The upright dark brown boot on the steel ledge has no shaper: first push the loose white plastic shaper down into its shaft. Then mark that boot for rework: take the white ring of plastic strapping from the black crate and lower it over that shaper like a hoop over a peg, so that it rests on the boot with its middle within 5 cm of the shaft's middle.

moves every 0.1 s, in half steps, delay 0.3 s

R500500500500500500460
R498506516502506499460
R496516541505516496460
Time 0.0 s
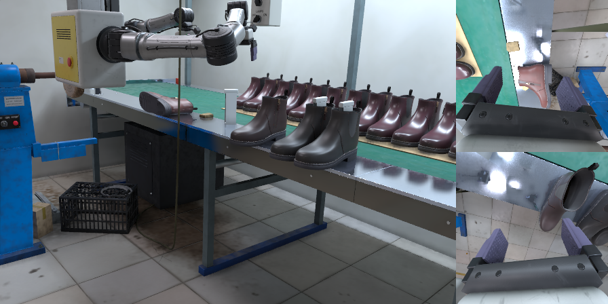C514 R513515669512598517591496459094e493501588 L452516758513599493411509456094e377490800

R493524566506524493500
R491530582508530492500
R492534590510534492463
R492536590511536489500
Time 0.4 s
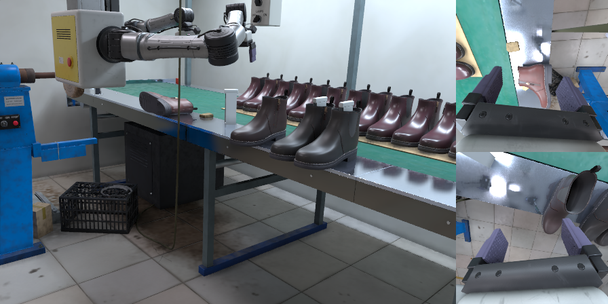C514 R512517675515597517587495452092e494502590 L452516757513599493411509456094e377490800

R491536588511536489500
R491536586510534492500
R491536586510534492500
R491534586509534490500
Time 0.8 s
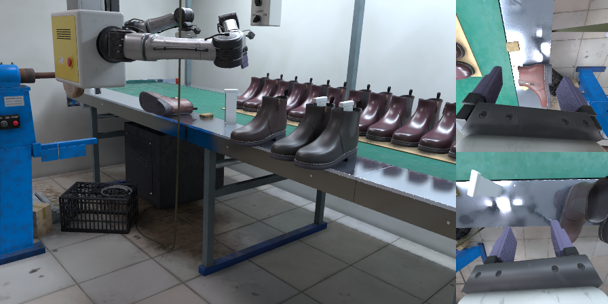C514 R510524694527595519572493431056e499504606 L452516758513599493411509456094e377490800

R490532584509534490500
R490532584511534489500e497510586
R489532583511534489500
R490530580510534492500
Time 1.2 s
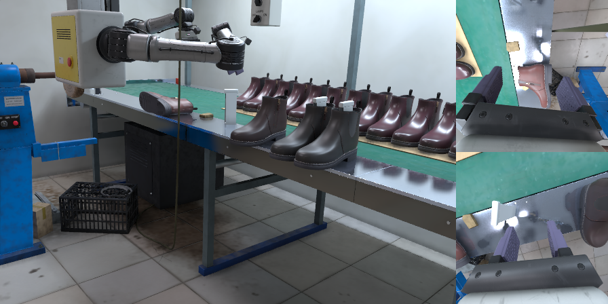C514 R508532713537591516551494414050e501508624 L452516758513599493411509456094e377490800

R491524567508528492500
R492516549506520493500
R495510528505512496500
hold
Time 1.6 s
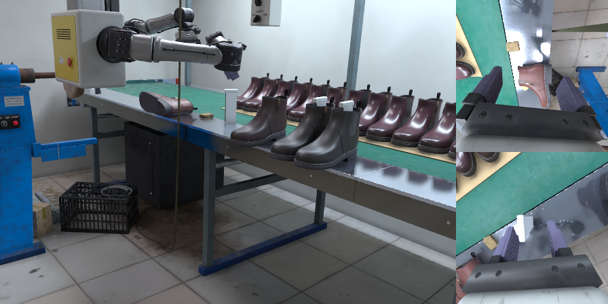C514 R506539731547588512527498404050e499511644 L452516758513599493411509456094e377490800

hold
R502500499500500500500
hold
R503506501500500500490
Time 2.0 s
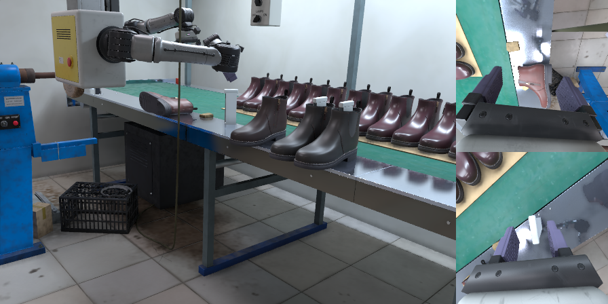C514 R505541736550586510520500402050e497513652 L452516758513599493411509456094e377490800

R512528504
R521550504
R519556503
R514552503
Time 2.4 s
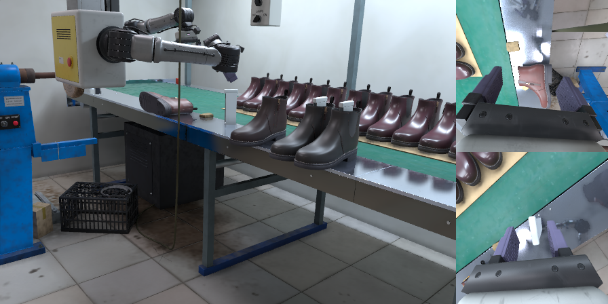C514 R506541736550586510520500402050e497513652 L452516758513599493411509456094e377490800

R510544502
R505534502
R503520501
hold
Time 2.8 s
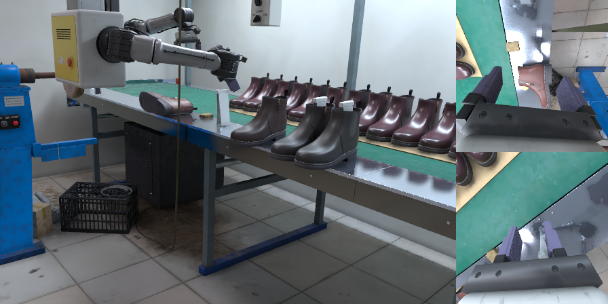C514 R510552737550586510520500402040e497518651 L452516758513599493411509456094e377490800

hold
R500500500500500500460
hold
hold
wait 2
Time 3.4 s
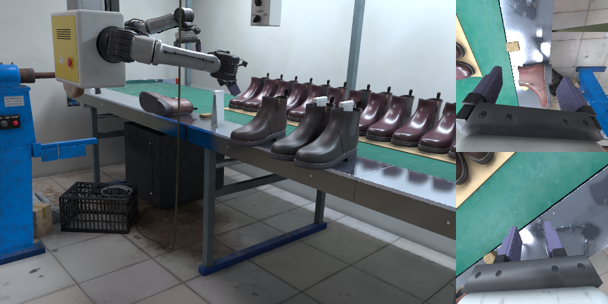C514 R510557737550586510520500402040e496521651 L452516758513599493411509456094e377490800

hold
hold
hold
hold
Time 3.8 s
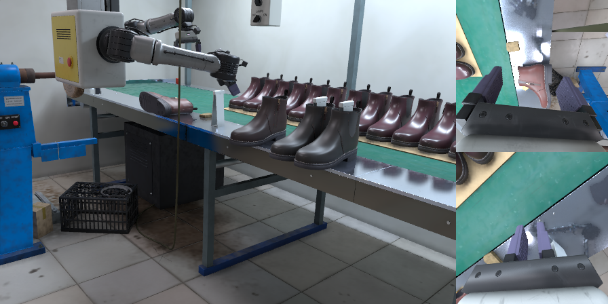C514 R510557737550586510520500402015e496521651 L452516758513599493411509456094e377490800

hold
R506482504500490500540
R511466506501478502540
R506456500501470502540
